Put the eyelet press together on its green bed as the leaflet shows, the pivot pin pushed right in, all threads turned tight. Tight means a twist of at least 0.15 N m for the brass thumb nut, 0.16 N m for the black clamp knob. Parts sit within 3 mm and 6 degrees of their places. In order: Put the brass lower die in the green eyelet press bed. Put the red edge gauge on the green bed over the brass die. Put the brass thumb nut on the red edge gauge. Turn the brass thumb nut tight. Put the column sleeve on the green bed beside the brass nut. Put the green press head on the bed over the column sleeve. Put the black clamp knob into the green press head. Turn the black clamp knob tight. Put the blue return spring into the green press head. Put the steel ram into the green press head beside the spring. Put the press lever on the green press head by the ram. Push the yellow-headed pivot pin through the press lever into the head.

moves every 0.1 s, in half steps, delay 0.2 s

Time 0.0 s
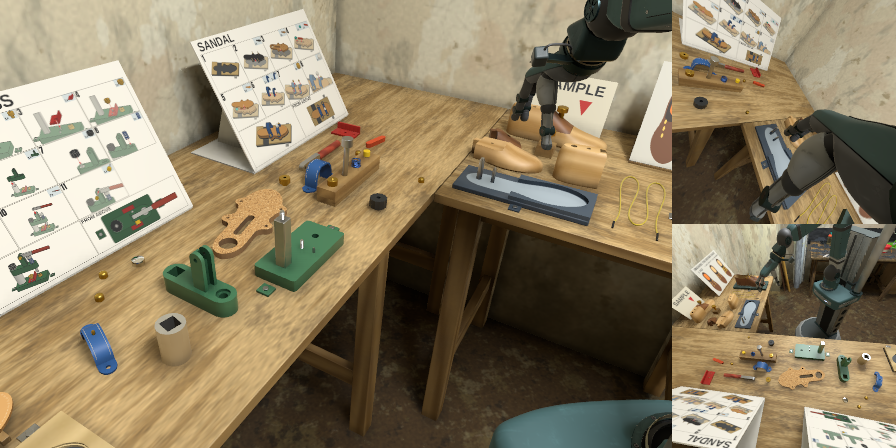C533 R588585453499600500493500600096t515488623i521606624m504606625e601515338

hold
Rm500498500
Ri498500500m500481499
Ri496500500m500456485
Ri495500500m501444462
Ri496500500m502456456
Rm502480467
Rm501495485
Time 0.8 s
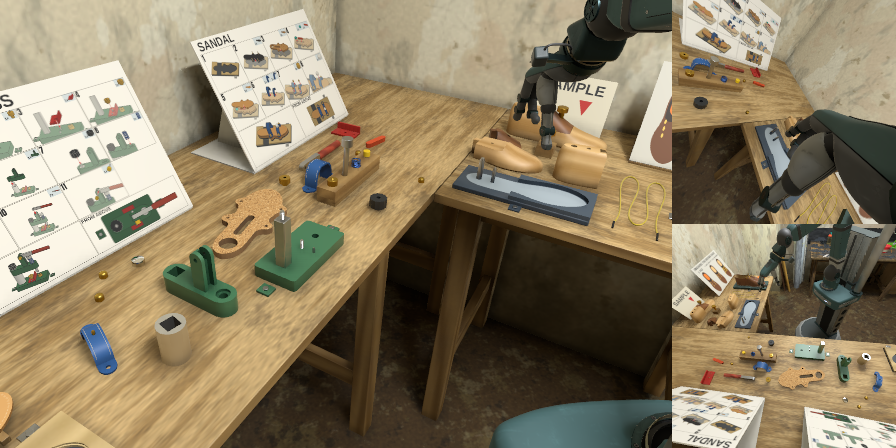C533 R588585453499600500493500600074t515488623i517605624m505549593e601515338

Rm501498493
Rt500501501i500498501m500500495
R488494491504496500500t500511501i500483501m500500496
R467488476508488498500t500512501i500484501
R442486457512478497500t500513501i500487500
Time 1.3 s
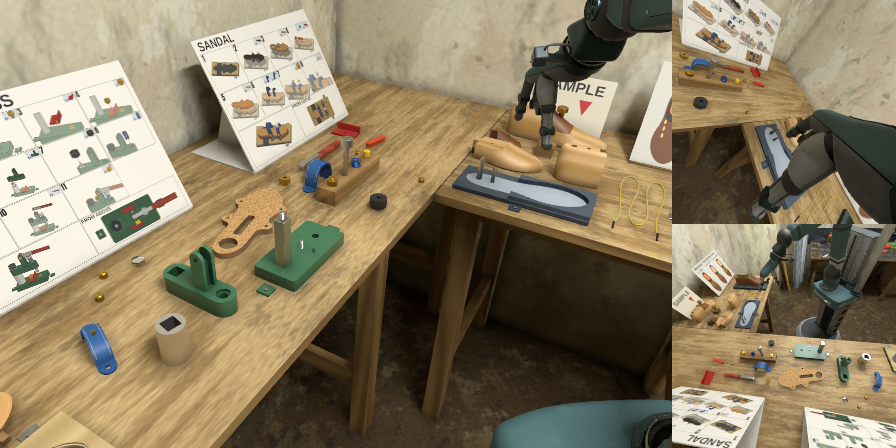C533 R587585453499600501492499600068t515489623i516601625m506544575e601514337

R423492444518472497500t500509501i499489500
R409498432520466497500i499487500
R400502427522464497500t500503498i500487500
R392506427522460499500t500507499i500495500
R388508429522460499500t500510500i500496500
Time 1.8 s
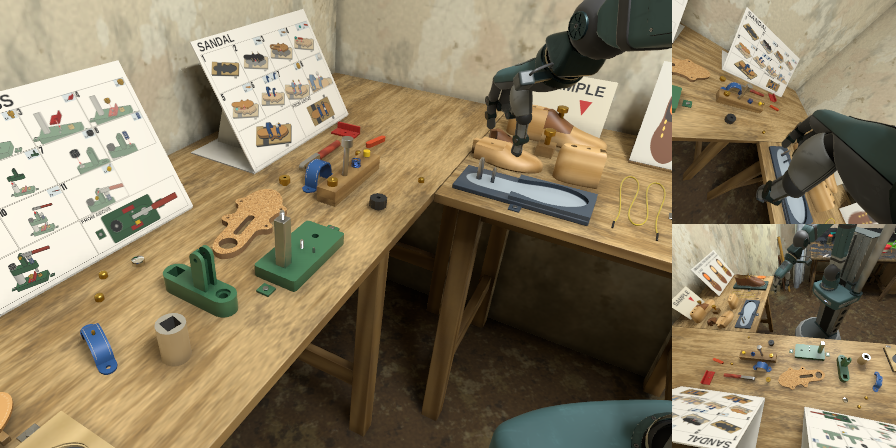C533 R567583438501598518466483593042t515504625i515578625m506544574e604514321

R385510434522460501500t500511500i500497500
R383514436520460503500t500511500
R385514434520460503500t500503499i501494499
R390516429520460503500t501516497i502481496m500500497
R396516419518462505500t500505499i500494499m500500499
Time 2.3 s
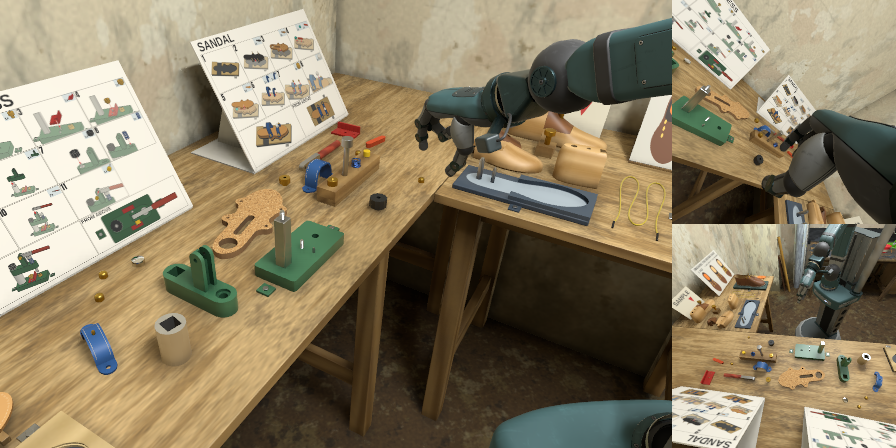C533 R538586423491593536436467569025t515518624i515573625m506544574e609515317

R403518411516462507500t501518496i501486496m500500498
R405520409516464507500t499495501i499512502m500500502
R403522411514464507500i499511502
R406524421512466507500
R410524430508472506500
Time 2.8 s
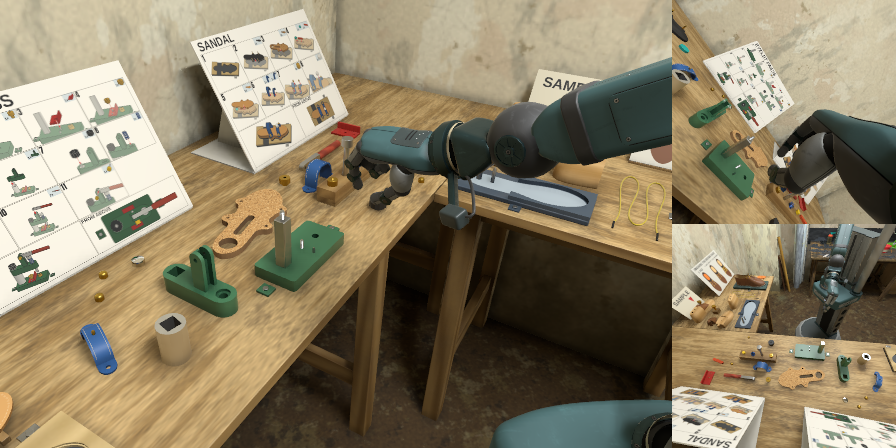C533 R512590402473585546419455537016t515525623i516568625m506544574e610515321

R421522440506476506500
R433520451504482504500
R456514466500488502500
R479506481
hold
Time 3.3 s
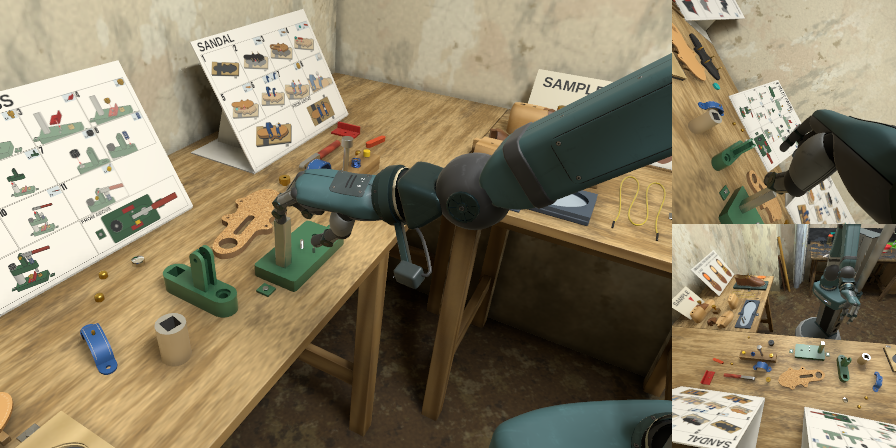C533 R494596389462581544415450519023t515520624i515573625m506544574e602514328

hold
hold
hold
R500500500 B501500499
B508500496
B519500491
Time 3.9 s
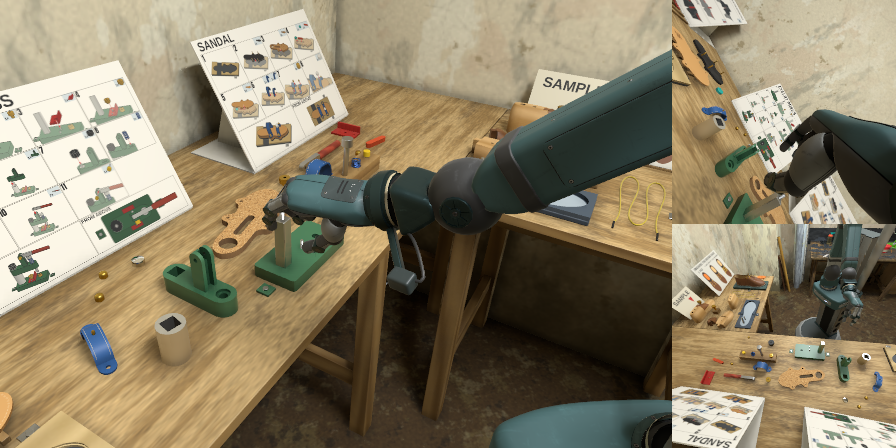C533 R493596388462581543415450518023t515520624i515573625m506544574e601514328

R500502504500500500500 B532500485
B544499479
R500500502 B553499475
B559499473
B563498471
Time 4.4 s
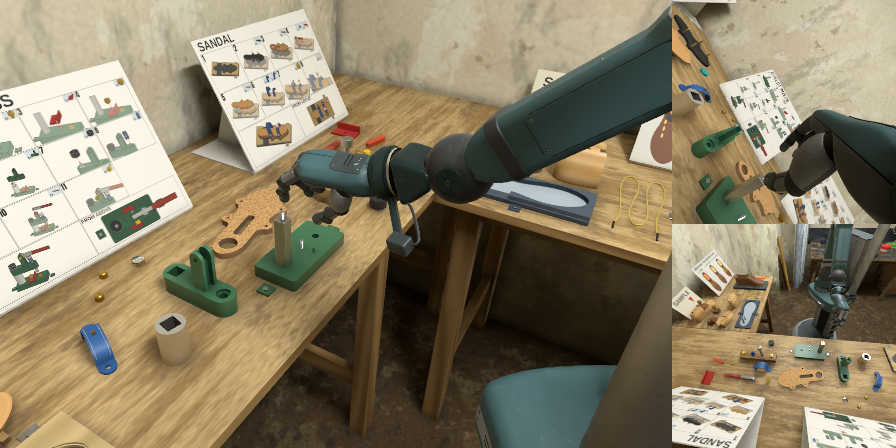C533 R497596413464581546416450523023t515520624i515573625m506544574e601514347

B564498469
B561498473
B556499476
B548499479
B539499482
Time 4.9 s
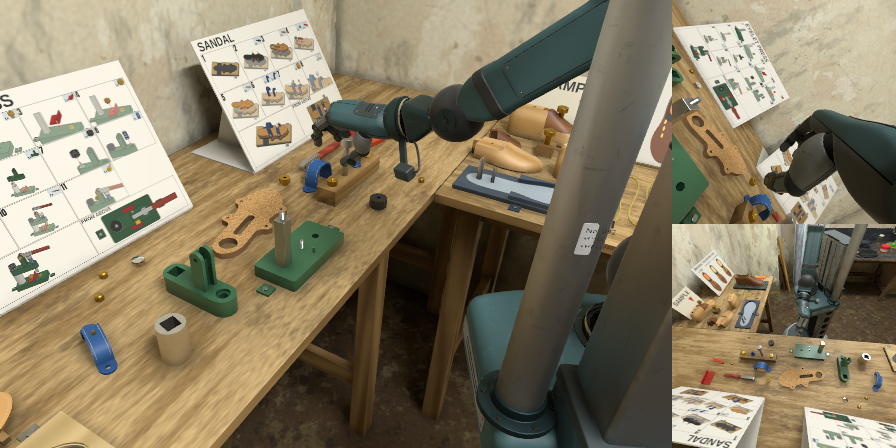C533 R509596460470581549420450533023t515520624i515573625m506544574e605514380

B527499487
B514500494
hold
hold
hold
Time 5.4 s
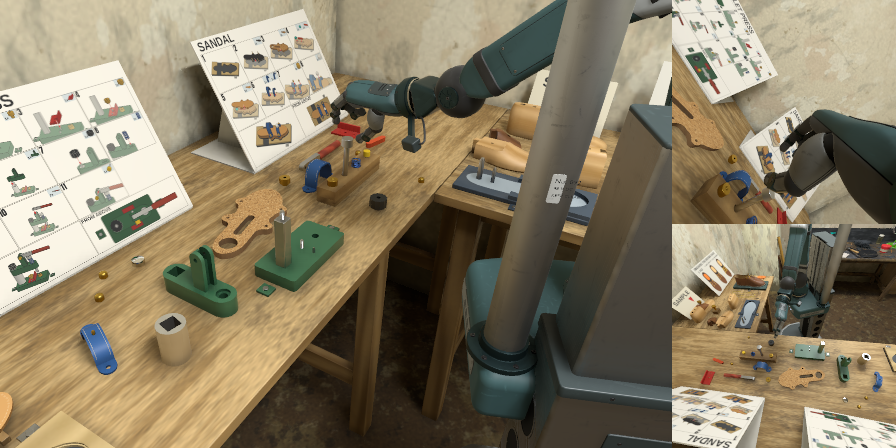C533 R514596473471581550421450535023t515520624i515573625m506544574e607514393

hold
R490520506505492480500
R481544513510482457500
R475560517509476449500
R477568517509474449500
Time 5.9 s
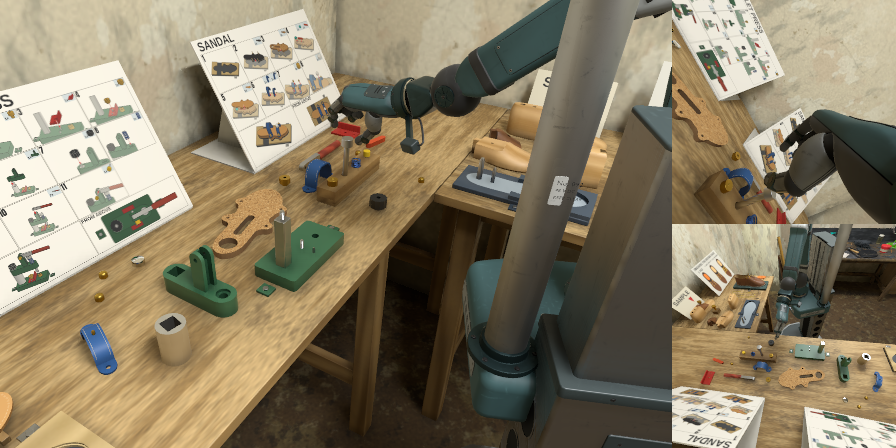C533 R512600474481583552412462528023t515520624i515573625m506544574e603514396

R479572517508474454500
R479570517506476462500
R483560515505484474500
R488548509501490486500
R494526504
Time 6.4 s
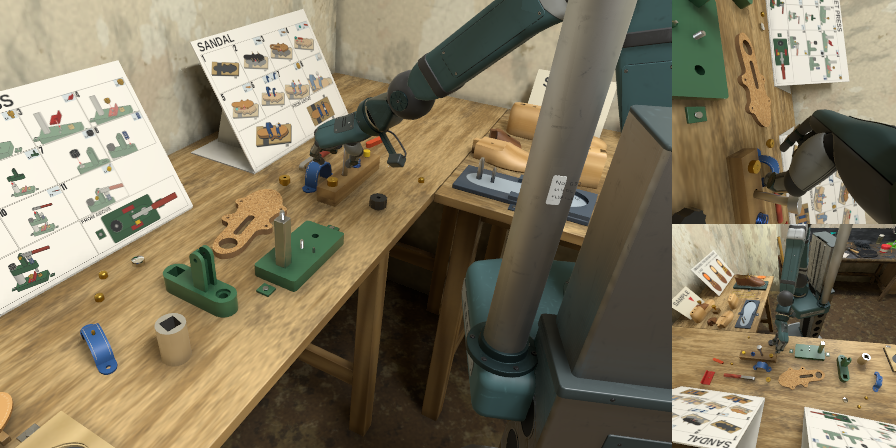C533 R507619479502583555400498507023t515520624i515573625m506544574e588518408

hold
hold
R500500498
hold
hold
hold
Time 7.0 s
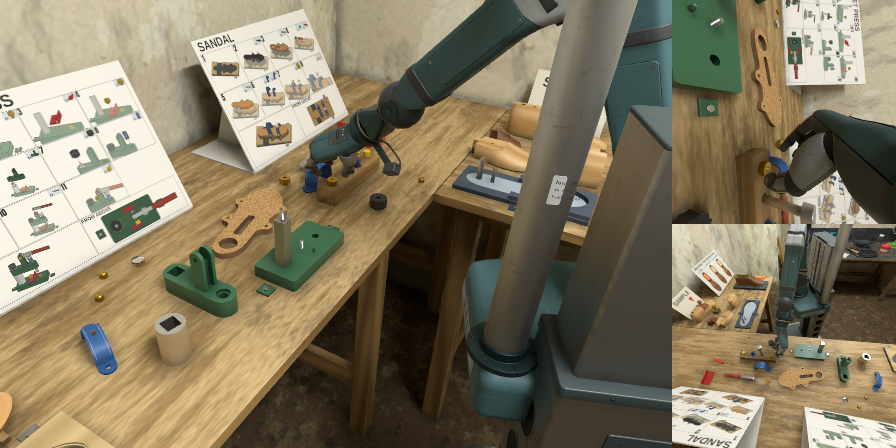C533 R506622480503583556400500505023t515520624i515573625m506544574e586519410

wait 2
R503514514500502500500t500504500i500497500
R503528526502504500500t502516497i502484497m500500498
R503532528t501506499i501494499m500500499
R503526520500504500500t501519496i502482495m500500498
R502514510t499493502i499507502m500500501
Ri498508502
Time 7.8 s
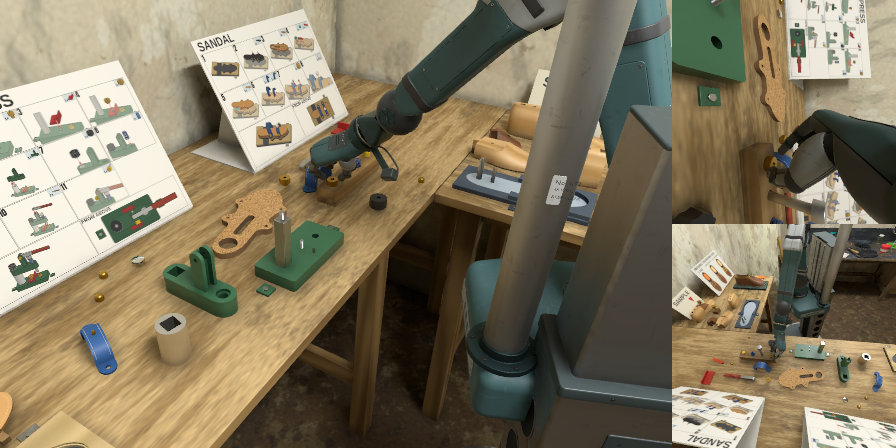C533 R507627484504583556400500507009t516530623i517563624m506544573e582521415

Rt500490502i499510502m500500502
Rt500495501i499505501
Rt500506500i500495500
Ri500494500
Ri500493500
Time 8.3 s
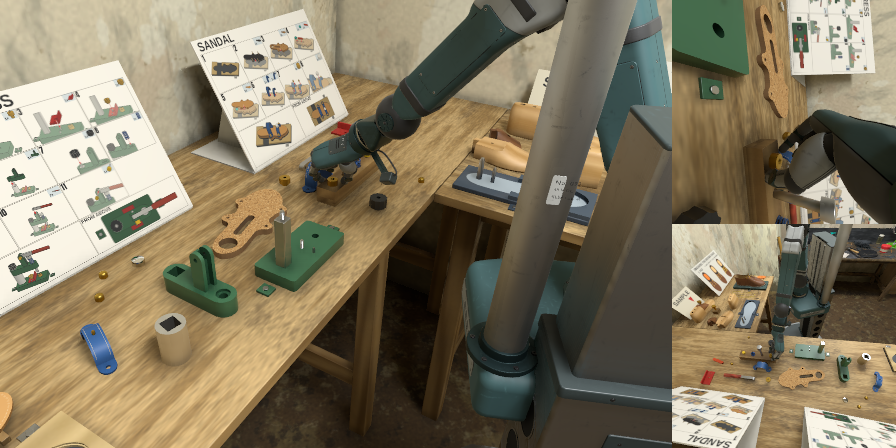C533 R507629485505583556400500508020t515522625i515572626m506544574e581522415

R500500500t500505500i500494500
Rt500504500i500494500
Rt500499500i500497500
Rt500506498i501491497m500500499
Rt501514495i502485494m500500497
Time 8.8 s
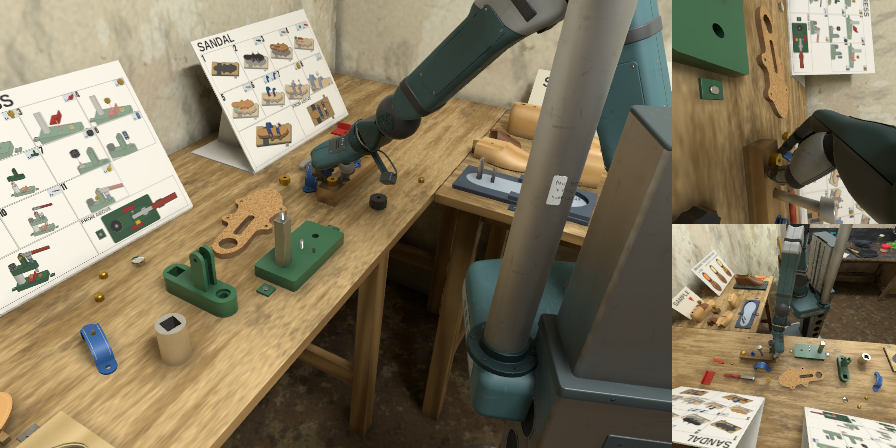C533 R507629485505583556400500508008t515530625i515564626m506544574e581522415

Rt502520493i503481492
Rt502520493i503482493m500500497
Rm500500497
Rm500500497
Rm500500497
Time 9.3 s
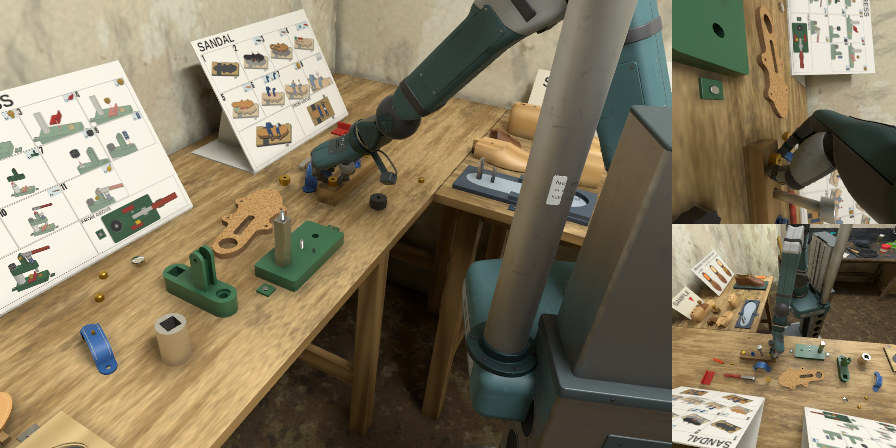C533 R507629485505583556400500508006t515531624i515561625m506544571e581522415

R500494498
R500474494500498500500m500500497
R497454482500496500500
R493460444500490500500
R487478407500482500500m500500497
R482496385500476500500
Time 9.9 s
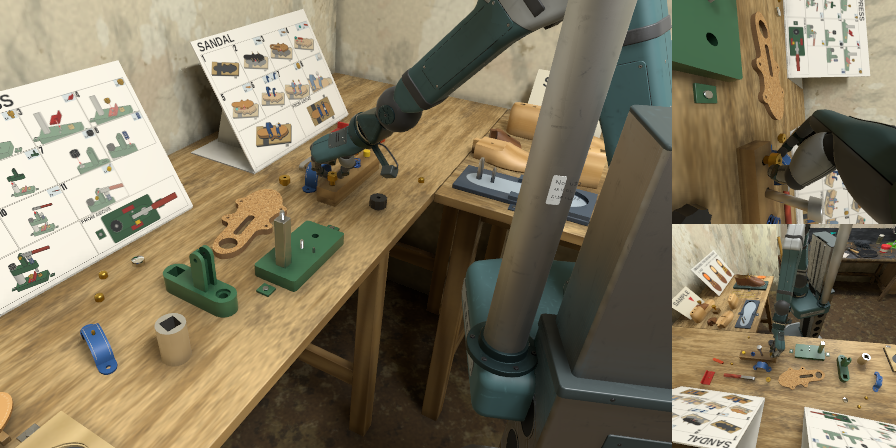C533 R506622482503583556400500506007t515531624i515561625m507544566e586519410

R482508377500474500500
R482516387498476500500m500501498
R483518401498480500500
R486522421498482500500
R491520440500486500500
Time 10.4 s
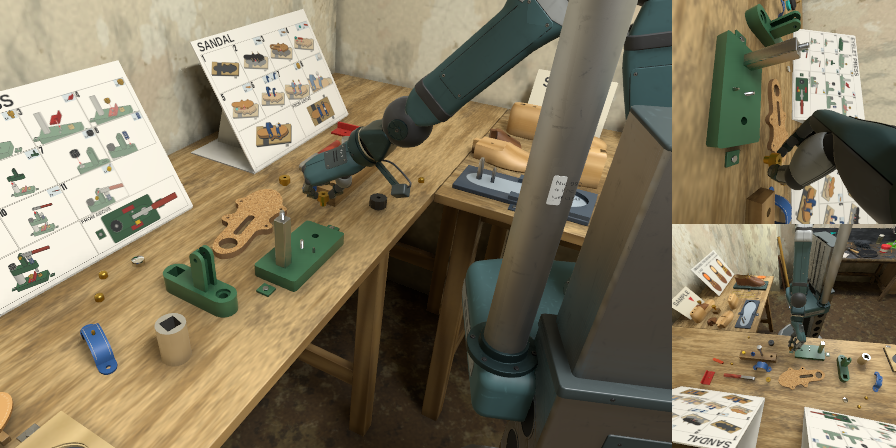C533 R502623453492583556401500485007t515531624i515561625m507545563e590516401

R494512464
hold
hold
hold
hold
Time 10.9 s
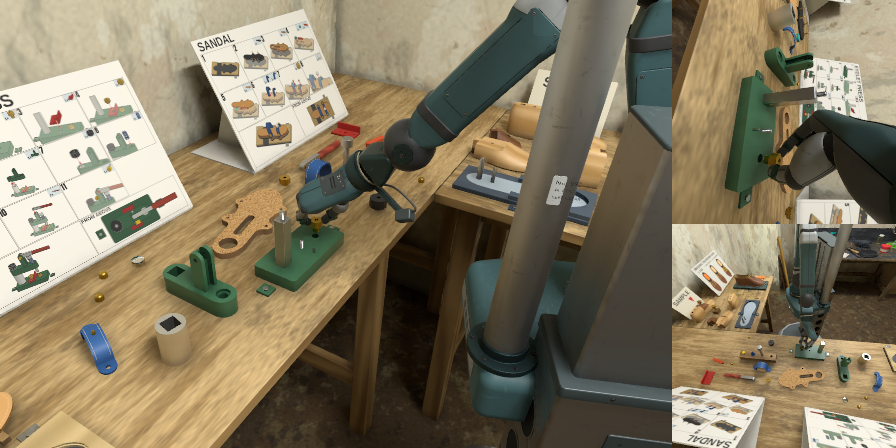C533 R500626443487583555403500477007t515531624i515561625m507545563e589516400

R500500498500500500500
hold
R500500498
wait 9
R498504502
R496508504
R498510504
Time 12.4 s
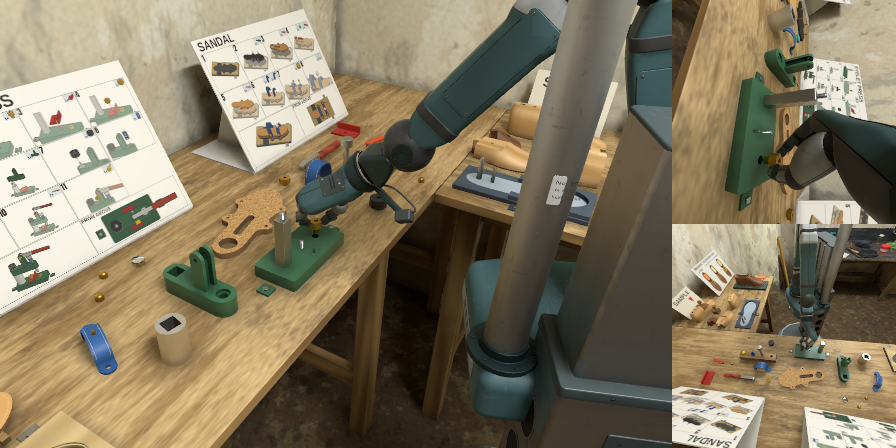C533 R500627443487583555403500477007t515531624i515561625m507545563e589516400

R500510502
R500512500
R500514500
R500514500
R500514500
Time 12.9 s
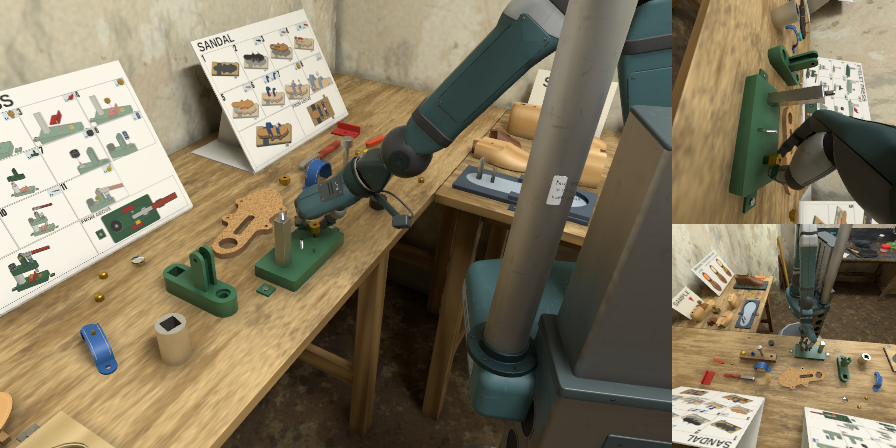C533 R499629443487583555403500477007t515531624i515561625m507545563e586517401

R500510500
R500506500
hold
R500502500
hold
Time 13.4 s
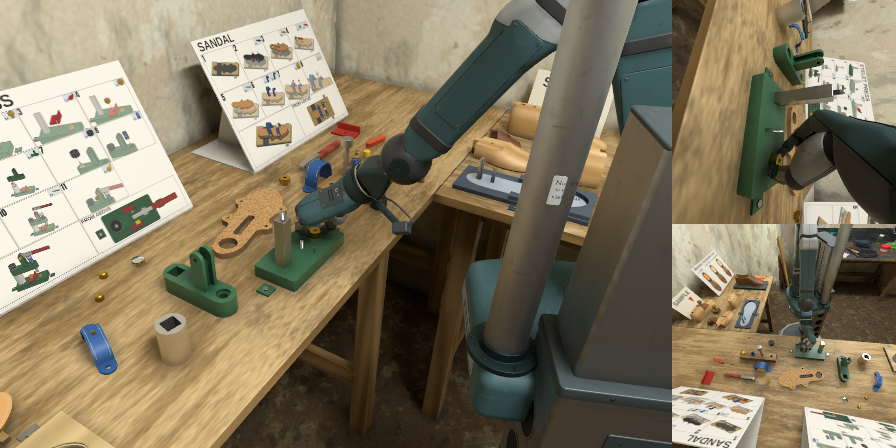C533 R499632443487583555403500477007t515531624i515561625m507545563e584518402

hold
Rt501510497i501491497
Rt501500500i500499500
Rt500498500i500502500
Rt500496500i500504500
Rt500494500i500507500m500500502
Rt500493500i500508500m500497504
Ri500508500m500500507
Rt501497500i500507500m500500506
Rt501500500m500500506
